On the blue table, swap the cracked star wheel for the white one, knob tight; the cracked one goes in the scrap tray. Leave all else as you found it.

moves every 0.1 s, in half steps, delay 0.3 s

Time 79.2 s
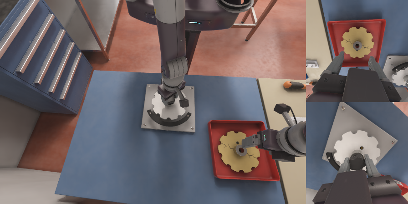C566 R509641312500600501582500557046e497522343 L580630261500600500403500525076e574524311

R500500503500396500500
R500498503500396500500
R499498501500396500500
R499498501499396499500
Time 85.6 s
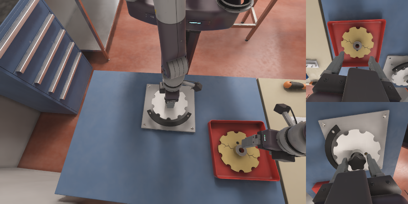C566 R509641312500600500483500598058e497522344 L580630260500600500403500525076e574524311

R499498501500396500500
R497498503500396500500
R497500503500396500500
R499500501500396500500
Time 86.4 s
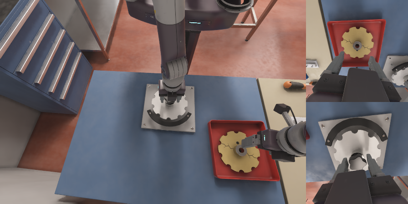C566 R509641311500600500401500490058e497523343 L580630260500600500403500525076e574524311

R499498501500396500500
R500498503500396500500
R499498501500396500500
R497498503499396501500
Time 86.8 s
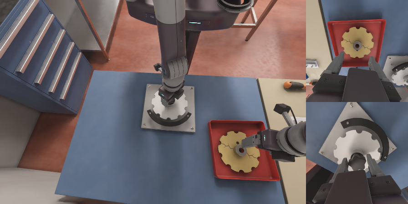C566 R509641312500600500438500422058e497522344 L580630260500600500403500525076e574524311

R497498503497396500500
R500498503500398500500
R499498501500398500500
R499498501500396500500
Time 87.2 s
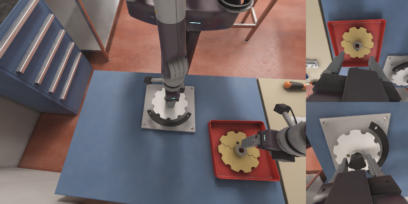C566 R509641312500600500513500401058e497522344 L580630260500600500403500525076e574524311

R497498503500404500500
R500500503500440500500
R500500503499486499460
R497498503499542499460
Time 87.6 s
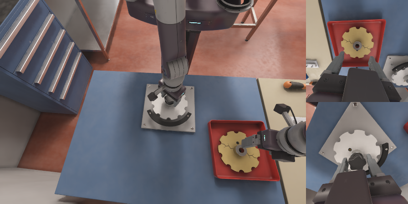C566 R509641312500600500579500439058e497522344 L580630260500600500403500525076e574524311

R499498501499586499460
R499498501500602500490
R499498501500604500490
R499498501499604499490
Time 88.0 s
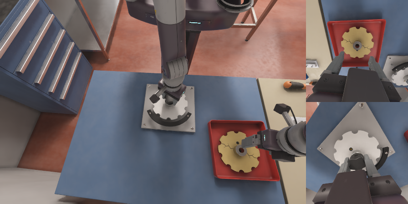C566 R509641312500600500576500435045e497523344 L580630261500600500403500525076e574524311

R497498503500604500500
R497498503500604500500
R497498503500604500500
R497498503500604500500
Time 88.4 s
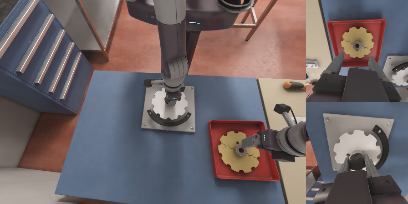C566 R509641312500600500506500400045e497523344 L580630260500600500403500525076e574524311

R499498504500604500500
R499498504500602500500
R499498504500602500500
R499498504500604500500
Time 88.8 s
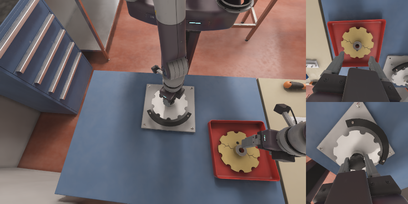C566 R509641311500600500426500433045e497523343 L580630260500600500403500525076e574524311

R500498506500604500500
R500498506500604500500
R500498506500604500500
R500498506500602500500
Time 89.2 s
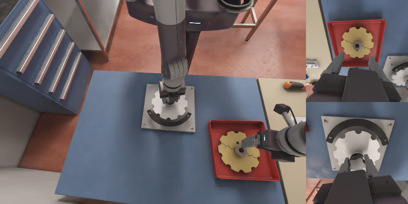C566 R509641311500600500400500496045e497523343 L580630260500600500403500525076e574524311

R500498506500602497500
R501498504500604497500
R503498506500604500500
R501498504500602500500
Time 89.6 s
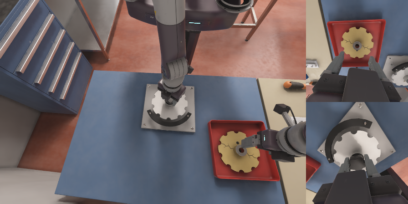C566 R509641311500600500434500575045e497523343 L580630260500600500403500525076e574524311

R503498503499600499500
R503498503499586499500
R503498503499566499500
R503498503499550499500
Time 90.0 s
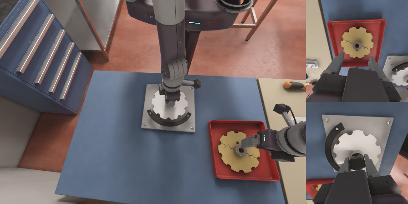C566 R509642312500600500497500600045e497523343 L580630260500600500403500525076e574524311

R503498503499538499500
R500498503500526500490
R499498504500512500490
R499498504499506499490
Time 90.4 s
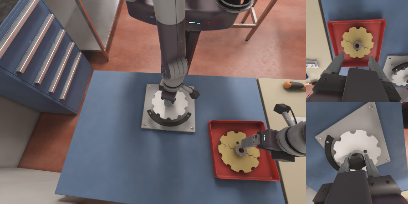C566 R509642311500600500542500591047e498523343 L580630260500600500403500525076e574524311

hold
hold
R499498504500504500500
hold
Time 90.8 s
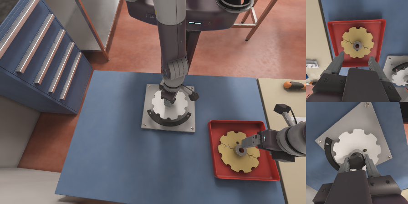C566 R509642311500600500545500589047e497523344 L580630260500600500403500525076e574524311

hold
R497498506500504500530
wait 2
R499498501
R499490501
R499476501
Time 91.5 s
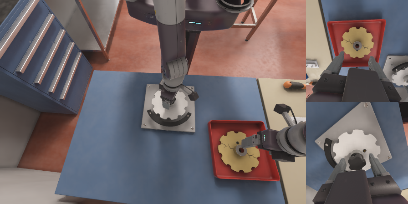C566 R509642312500600500546500589077e497523344 L580630260500600500403500525076e574524311

R499454501
R499430501
R497414509
R493406518
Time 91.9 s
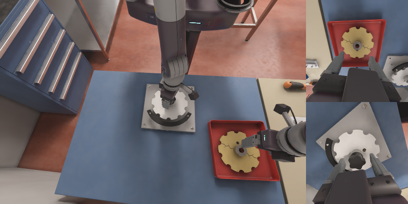C566 R509638312500600500547500588077e497518345 L580630260500600500403500525076e574524311

R483416537501500501518
R476436558
R475458562
R479476550
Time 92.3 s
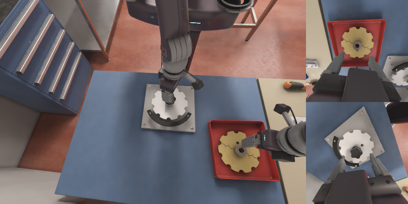C566 R509622313500600499547500588077e494507352 L580630261500600500403500525076e574524311

R488488530
hold
hold
hold
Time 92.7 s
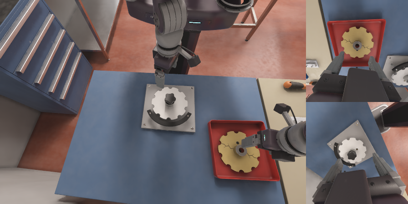C566 R504612324500600499547501588094e490497362 L580630261500600500403500525076e574525311

hold
hold
hold
R496498504
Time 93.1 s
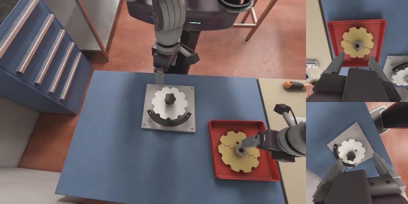C566 R504611326500600500547500588094e490496363 L580630260500600500403500525076e574524311

hold
hold
hold
hold
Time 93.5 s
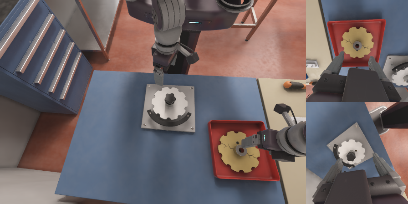C566 R504611326500600500547500588094e490496363 L580630260500600500403500525076e574524311

hold
hold
hold
hold
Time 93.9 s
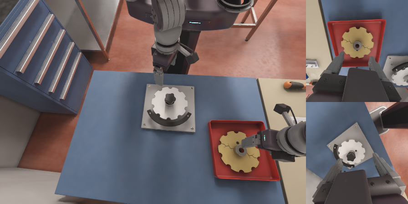C566 R504611326500600500547500588094e490496363 L580630260500600500403500525076e574524311

hold
hold
hold
hold
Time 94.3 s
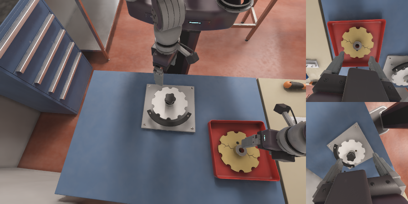C566 R504611326500600500547500588094e490496363 L580630260500600500403500525076e574524311

done
